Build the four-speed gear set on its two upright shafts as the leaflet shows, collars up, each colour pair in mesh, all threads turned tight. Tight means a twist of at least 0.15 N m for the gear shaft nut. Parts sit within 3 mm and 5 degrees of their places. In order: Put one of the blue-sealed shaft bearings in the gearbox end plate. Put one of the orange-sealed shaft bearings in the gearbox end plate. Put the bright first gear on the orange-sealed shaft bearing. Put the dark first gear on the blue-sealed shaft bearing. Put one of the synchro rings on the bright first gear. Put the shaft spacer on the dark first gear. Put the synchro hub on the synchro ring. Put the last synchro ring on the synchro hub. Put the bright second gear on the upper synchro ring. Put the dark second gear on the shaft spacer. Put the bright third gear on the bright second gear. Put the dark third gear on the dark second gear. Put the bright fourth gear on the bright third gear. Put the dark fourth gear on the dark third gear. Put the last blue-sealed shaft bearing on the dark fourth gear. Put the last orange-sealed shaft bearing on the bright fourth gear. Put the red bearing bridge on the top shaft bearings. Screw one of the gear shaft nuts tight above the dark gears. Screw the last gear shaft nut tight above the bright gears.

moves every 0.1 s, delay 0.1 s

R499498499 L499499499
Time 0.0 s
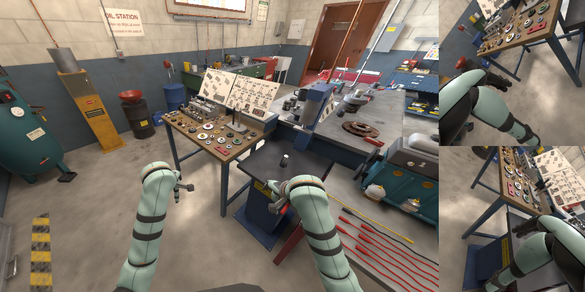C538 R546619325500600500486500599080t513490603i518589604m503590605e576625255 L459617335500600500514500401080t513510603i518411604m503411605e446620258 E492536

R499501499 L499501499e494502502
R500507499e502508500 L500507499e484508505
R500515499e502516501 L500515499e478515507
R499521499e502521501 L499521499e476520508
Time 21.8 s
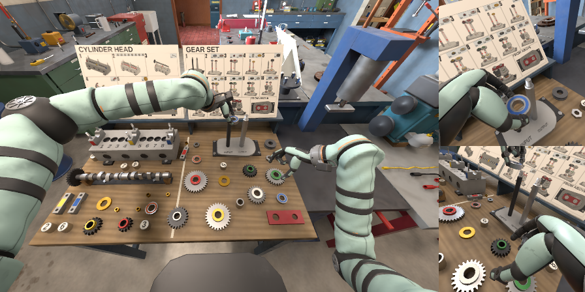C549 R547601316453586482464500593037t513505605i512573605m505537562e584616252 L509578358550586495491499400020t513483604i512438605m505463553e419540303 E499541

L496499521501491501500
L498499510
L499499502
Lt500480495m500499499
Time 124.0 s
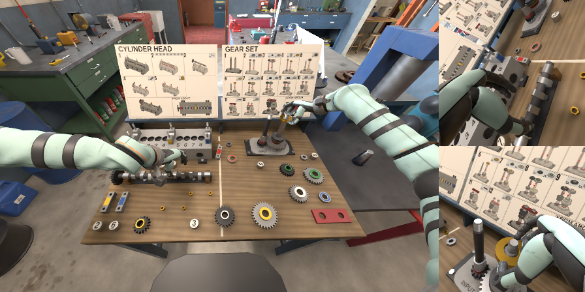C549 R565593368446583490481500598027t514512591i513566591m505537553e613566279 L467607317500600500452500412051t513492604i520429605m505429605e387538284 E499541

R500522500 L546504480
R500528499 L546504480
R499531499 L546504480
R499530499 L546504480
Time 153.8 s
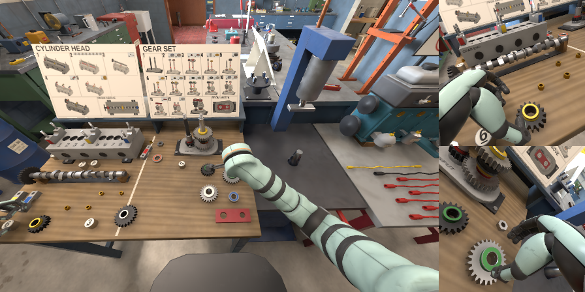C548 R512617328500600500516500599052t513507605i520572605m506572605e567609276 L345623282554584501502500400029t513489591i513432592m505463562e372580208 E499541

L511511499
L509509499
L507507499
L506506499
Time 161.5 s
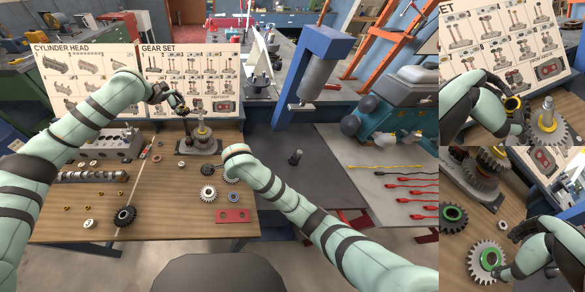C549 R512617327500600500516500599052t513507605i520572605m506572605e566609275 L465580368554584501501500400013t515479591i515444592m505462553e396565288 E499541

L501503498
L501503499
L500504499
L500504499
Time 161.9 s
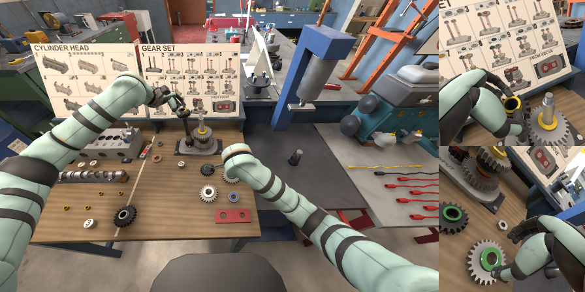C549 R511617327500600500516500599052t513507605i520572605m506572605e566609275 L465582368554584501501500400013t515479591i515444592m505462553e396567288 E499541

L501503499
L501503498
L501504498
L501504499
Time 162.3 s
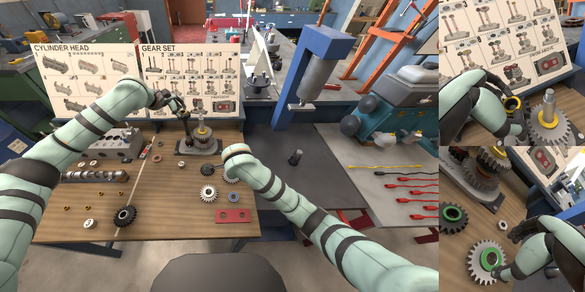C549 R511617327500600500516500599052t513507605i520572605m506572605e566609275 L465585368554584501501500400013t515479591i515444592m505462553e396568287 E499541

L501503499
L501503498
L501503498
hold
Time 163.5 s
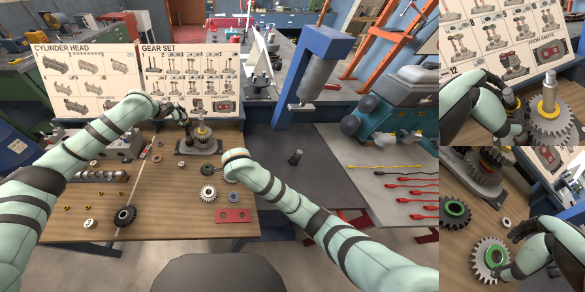C549 R511622327500600500516500599052t513507605i520572605m506572605e570609274 L465597368554584501501500400013t515479591i515444592m505462553e397575285 E499541

R501509499 L501516498
R501508499e505497502 L500508499
R500507499e505497502
R500503499e502498501
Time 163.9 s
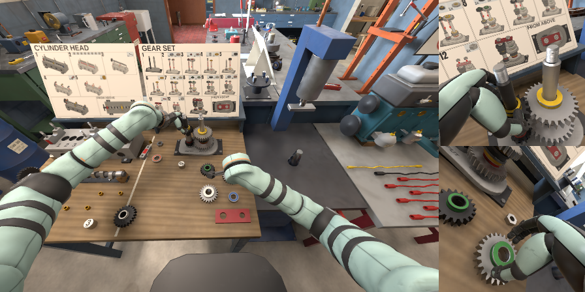C549 R512627327500600500515500599052t513507605i520572605m506572605e573608274 L465603368554584501501500400013t515479591i515444592m505462553e398578284 E499541

Re501499501
hold
hold
L501498498500496500500
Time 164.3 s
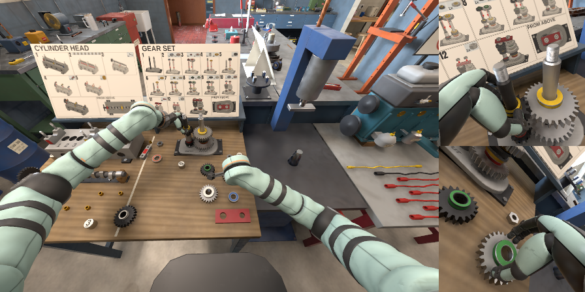C549 R512628327500600500515500599052t513507605i520572605m506572605e573608274 L465603368554584501501500400013t515479591i515444592m505462553e398578284 E499541

L501498498500489500500
L501499498500487500500
L501500498500490500500
L501502499500494500500
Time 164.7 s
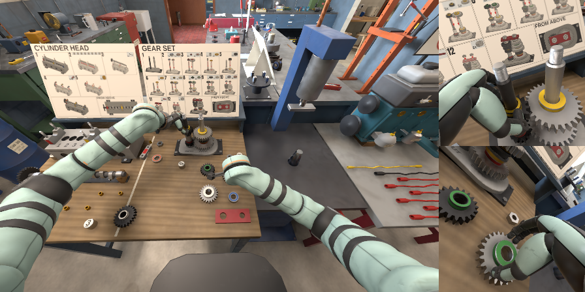C549 R512628327500600500515500599052t513507605i520572605m506572605e573608274 L465604368554584509516500401013t515479591i515444592m505462553e398579284 E499541

L501503499
L501503498
L501503498
L501504499
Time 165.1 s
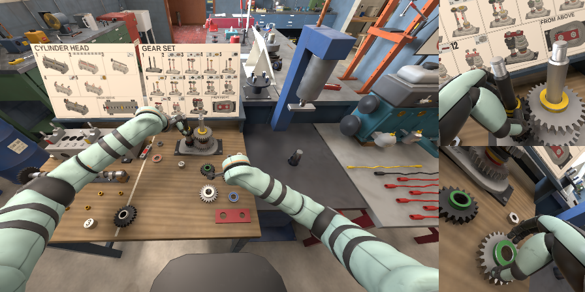C549 R512628327500600500515500599052t513507605i520572605m506572605e573608274 L465606368554584511519500402013t515479591i515444592m505462553e399581283 E499541

L501503499
L501501498
hold
hold
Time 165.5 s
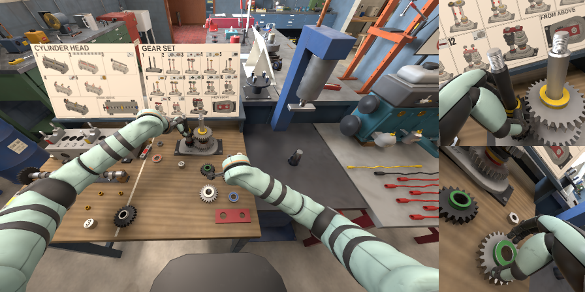C549 R512628327500600500515500599052t513507605i520572605m506572605e573608274 L465608368553584510519500402013t515479591i515444592m505462553e399582283 E499541

hold
Rt500504500i500496500m500495500 L501498499t500493498i501508497
R501498498 Lt501500500i500501500
Rt500505500i500495500m500495500 Lt500501500i500499500
Rt500504500i500495500m500495500 Lt500502500i500498500
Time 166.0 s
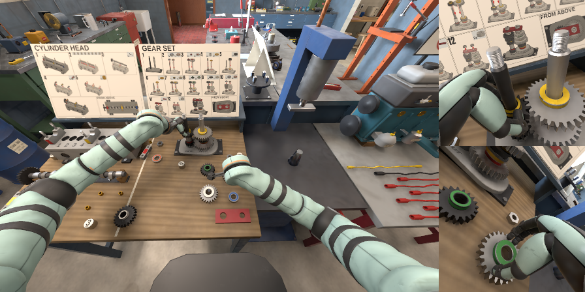C549 R512628327500600500515500599044t513511605i520568605m505567606e573608274 L465608368554584510519500402014t515480591i515443593m505462553e399582283 E499541

R501499499t500504500i500495500m500495500 Lt500503500i500498499
Rt500504500i500495500m500494500 Lt500503499i500498499
Rt500501500i500495500m500499500 Lt499508500i499491499m500501503
Rt500505499i500497499m500496499 Lt498506500m500501506
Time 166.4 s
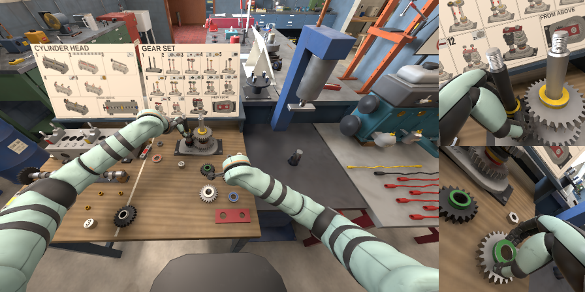C549 R512628327500600500515500599037t513513605i520563606m506563606e573608274 L465608368553584510519500402020t515484591i515439592m505463554e399582283 E499541

Rt501520496i499491498m500490497 Li499494500m500501506
Rt503532490i499485496m499484494 Li499498500m500500505
Rt503535487i498483495m499482493 Lm500500505
Rt503535487i498481495m499481493
Rm500480493 Lm500499504
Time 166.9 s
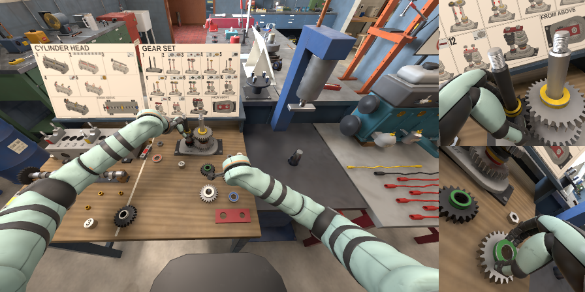C549 R512628327500600500515500599033t513516604i520562605m505563605e573608274 L465608368554584511519500402027t513488591i513433592m505464561e399582283 E499541

Lm500499504
R501500499 L502498499
Lm500500503
R501500499
Lm500500501
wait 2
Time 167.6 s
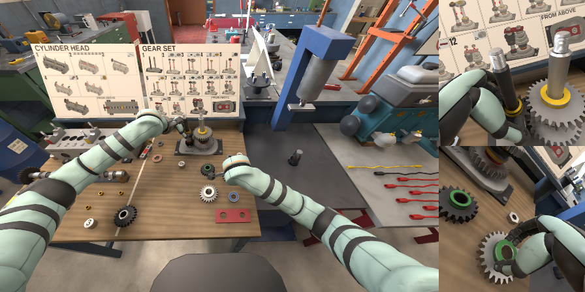C549 R512628328500600500515500599033t513516605i520561605m506562605e573608274 L465608368554584510519500402027t513488591i513433592m505463563e399582283 E499541

Lm499500500
Lm500500499
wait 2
L496488498
R501499499 L489478496
R501498499 L483475495
L479476495
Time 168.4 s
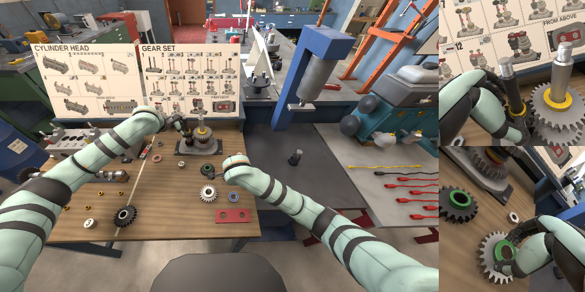C549 R512628327500600500515500599033t513516605i520561605m506562605e573608274 L461602367553584511519500402027t513488591i513433592m505463563e395578282 E499541

R501496499 L475477494
R501493499 L472479493
R500485500 L475483494
R499478500t504536486 L482487495
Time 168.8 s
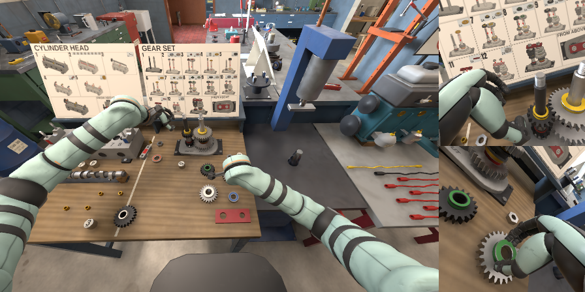C549 R512626327500600500515500599033t513516605i520561605m506562605e572608274 L450593365553584511519500402027t513488591i513433592m505463563e387572278 E499541

R496474503 L490492496
R494470508500499500500e484492513
R490467513500498500500e481487518
R487464517500498500500e477484521
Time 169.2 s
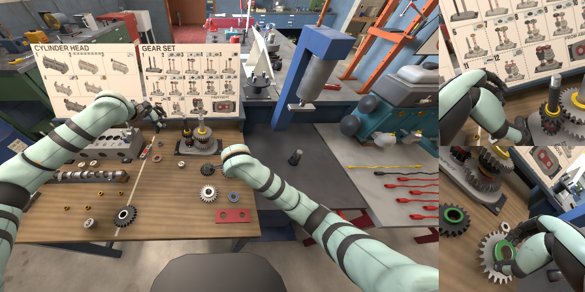C549 R510615330499600500514500599033t514516605i520561605m506562605e565606279 L446591364554584511519500402027t513488591i513433592m505463563e385571277 E499541

R485463518500497500500e481477526
R485463518500497500500e489470530
R485463518501497500500e494463532
R486463518501498500500e492463528
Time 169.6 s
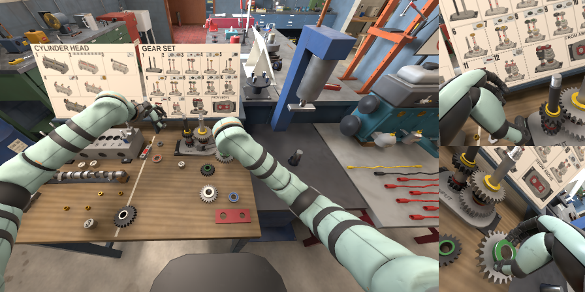C549 R503601339500600499510501600033t514516605i520561605m506562605e558593291 L446591364553584510519500402027t513488591i513433592m505463563e385571276 E499541

R486462518500498500500e488465522
R485461518500497500500e490460522
R485461518501497500500e491460520
R486461519501497501500
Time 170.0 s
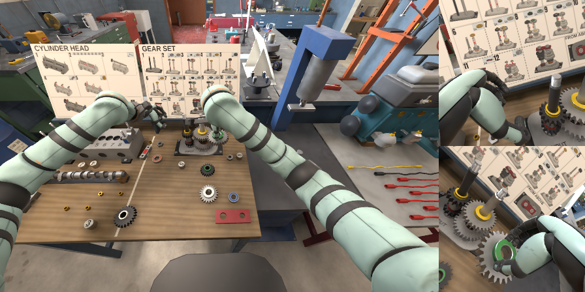C549 R496585348501600499506501600033t514516605i520561605m506562605e553576301 L446591364553584510519500402027t513488591i513433592m505463563e385571276 E499541

R484465521501497501500e486462512
R482470523501497500500e486459510
R480482526501497501500e482467506
R479495527501497501500e478477501
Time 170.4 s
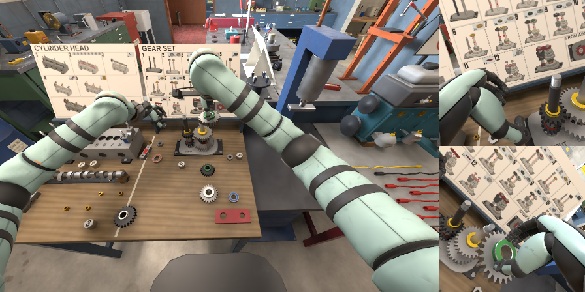C549 R488572358501600499502501600033t514516605i520561605m506562605e545560305 L446591364553584510519500402027t513488591i513433592m505463563e385571276 E499541

R483503523
R489505515502498501500
R496503507
R501500501
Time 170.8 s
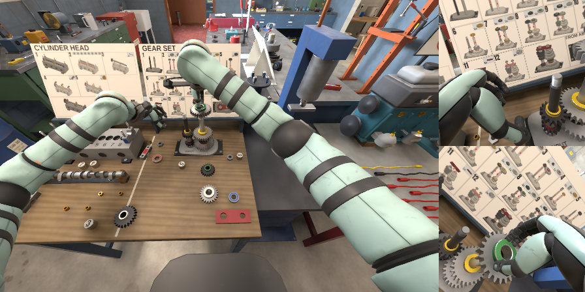C549 R481574367500600499498501600033t514516605i520561605m506562605e539556304 L446591364554584510519500402027t513488591i513433592m505463563e386571276 E499541

hold
hold
hold
hold
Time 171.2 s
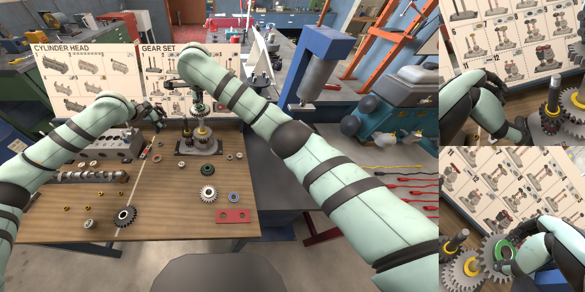C549 R480575368500600500498500600033t514516605i520561605m506562605e539556304 L446591364554584510519500402027t513488591i513433592m505463563e385571276 E499541

hold
R502497497
hold
hold
hold
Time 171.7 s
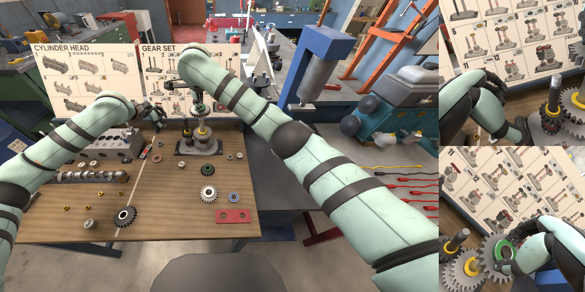C549 R481575368500600500498500600033t514516605i520561605m506562605e540557304 L446591364554584510519500402027t513488591i513433592m505463563e385571276 E499541

Li500499501
Lt501503506i500494507m499500509
Lt502511512i502486513m499489528
Lt502518512i505482511m499463540
Lt499518506i504487505m501451531
Lt499512501i505493500m501463514
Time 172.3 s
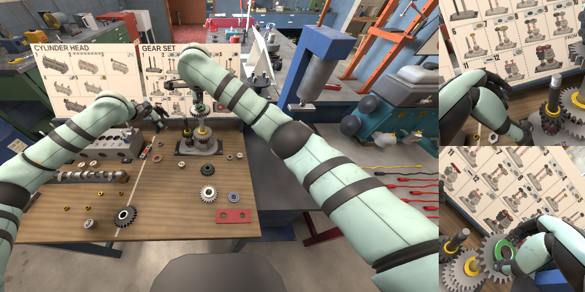C549 R481575368500600500498500600033t514516605i520561605m506562605e540556304 L446591364554584510519500402060t515502604i516415605m504443599e385571276 E499541

Lt498506499m501478501
Lm501490500
Lm500494500
hold
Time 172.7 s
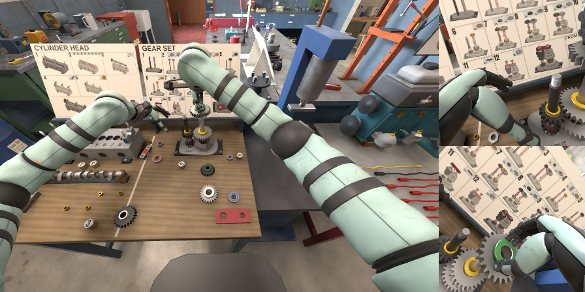C549 R481575368500600500498500600033t514516605i520561605m506562605e540556304 L446591364554584510519500402080t512510603i520411604m505412605e385571276 E499541

hold
R502502498 L510503488499501504500t500489502i500505501m500505500
R502507498 L519508476499502509500t500484502i500511501m500511500
R502508498 L526512467499504512500t500485501i500513501m500511500
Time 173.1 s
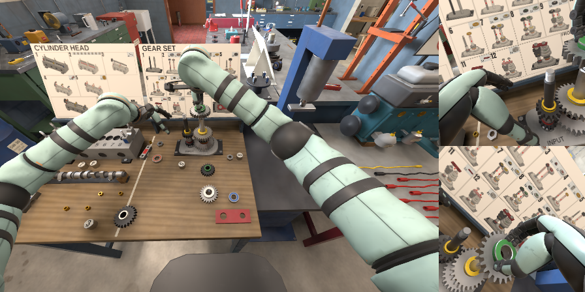C549 R481577368500600500498500600033t514516605i520561605m506562605e540558304 L450593359548587509518500402073t512502605i520417606m505415606e385571276 E499541

R502507498 L531515462498505514500t500489500i500511500m500511500
R502507498 L535518461497505515500t500491500i500510500m500511500
R501507498 L537519464497505516500t500494500i500509500m500512500
R501507498 L541522470498505516500t500495500i500501500m500501500
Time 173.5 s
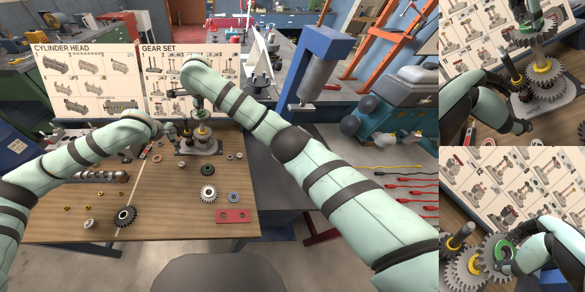C549 R481582368500600500498500600033t514516605i520561605m506562605e541561304 L464602343528596504511500401047t512490605i520431606m505430606e390573280 E499541

R502507498 L543523476498505516500t501484497i500505499m500505498
R502510498 L542523483498504515500t500499500i500501500m500502500
R501513498 L539521489499504513500t501488498i500509499m500511498
R501519499 L531517492500503510500t500506501i500501500m500501501
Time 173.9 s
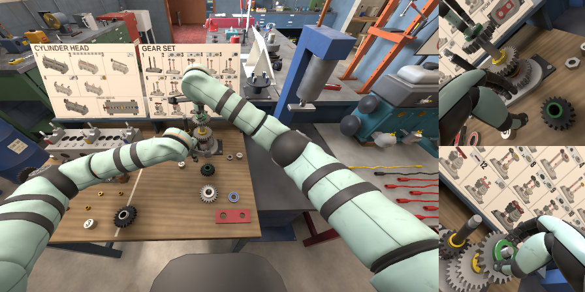C549 R481588368500600500498500600033t514516605i520561605m506562605e541564303 L481613335506600500504500400034t513482604i520435605m505435605e407577290 E499541

R501524498 L522511495500502507500
R501523498500500500500 L512505497
R501517499 Lt500504500m500499500
R501508498t501536486
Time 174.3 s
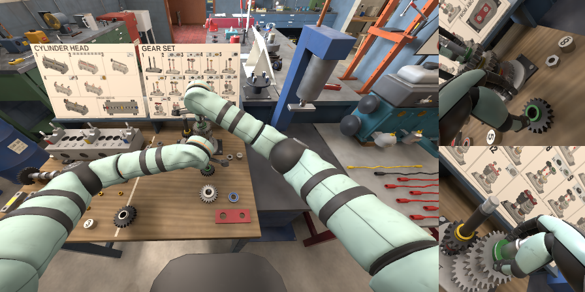C549 R481599368500600500498500600033t515516605i520561605m506562606e542569302 L486617334500600500502500400039t513486605i520435605m505434606e414579293 E499541

hold
L501498499
hold
R501498499t501528492i498487497m498486495 L501499499
Rt500510498i499495499m499495498 L500506499
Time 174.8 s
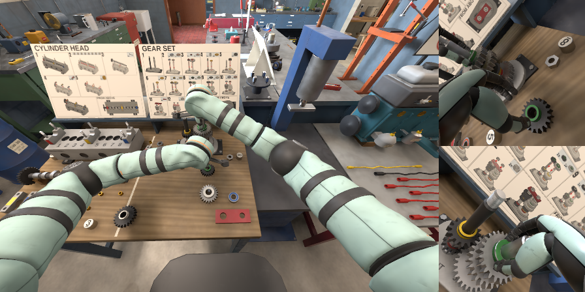C549 R481599368500600500498500600033t514516605i520561605m506562606e542569302 L486617334500600500502500400040t513487604i520435605m505434605e414579293 E499541

Rt500499500i500501500m501500500 L500513499500501500500
R501497499t500499500i500501500m501501500 L501514499499501500500
Rt500499500i500502500m501502500 L501512499
R501497498t500499500i500502500m500502500 L500510499
